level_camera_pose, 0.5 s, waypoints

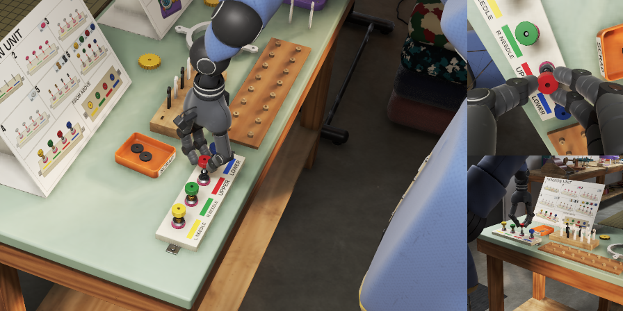R 7 1123 1161, 0 100 0, -67 1 74, 15, tips 0 -19 176, 15 19 178, -15 17 178. Base. Camera 2071, 4 69 72, 100 -6 0
R502781540500600500433501574015t500500500i500500500m500500500 B500500500

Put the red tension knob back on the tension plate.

R502782540500600500433500575000t500509497i500492497m500493498
